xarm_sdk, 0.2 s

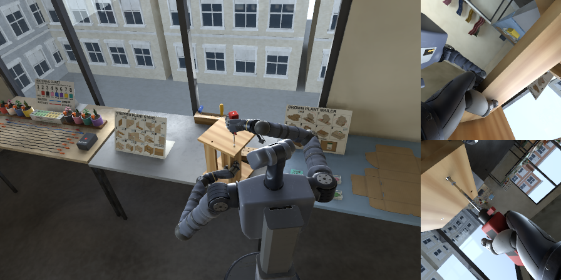R 509 123 1296, 98 20 -9, -22 94 -27, 0, tips 23 33 125, 21 47 113, 5 33 94, -8 32 94, -27 43 104. L 458 113 1002, 76 -60 25, 62 79 1, 11, tips 16 -33 124, 22 -59 125, 4 -59 125, -13 -59 121, -27 -58 109. Base. Camera -663 232 2225, 74 1 -67, -6 -100 -8
right.set_servo_cartesian([508.7, 123.3, 1295.9, -109.1, 73.3, -97.0])
right.set_gripper_position(0)
right.move_thumb(23.2, 33.3, 124.7)
right.move_index(20.6, 47.1, 112.6)
right.move_middle(5.4, 33.0, 94.5)
right.move_ring(-7.8, 31.8, 94.1)
right.move_little(-26.8, 43.1, 103.8)
left.set_servo_cartesian([458.1, 113.1, 1001.7, 1.5, 75.7, -36.7])
left.set_gripper_position(100)
left.move_thumb(15.6, -32.5, 124.1)
left.move_index(21.8, -58.6, 125.4)
left.move_middle(3.8, -59.1, 125.0)
left.move_ring(-13.0, -58.8, 120.8)
left.move_little(-27.3, -57.6, 108.5)
base.move(0.0, 0.0, 0.0)

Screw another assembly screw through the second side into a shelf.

right.set_servo_cartesian([507.9, 122.7, 1290.5, -109.4, 72.8, -98.2])
right.move_thumb(20.2, 53.7, 119.3)
right.move_index(19.4, 32.9, 104.2)
right.move_middle(6.1, 26.0, 77.7)
right.move_ring(-5.9, 25.0, 84.7)
right.move_little(-16.8, 35.7, 98.3)
left.set_servo_cartesian([456.9, 112.7, 1001.5, 0.0, 75.6, -38.1])
left.set_gripper_position(0)
left.move_thumb(21.5, -82.6, 91.0)
left.move_index(19.2, -30.2, 111.3)
left.move_middle(4.7, -46.6, 119.2)
left.move_ring(-12.4, -52.9, 118.7)
left.move_little(-26.7, -55.1, 107.9)
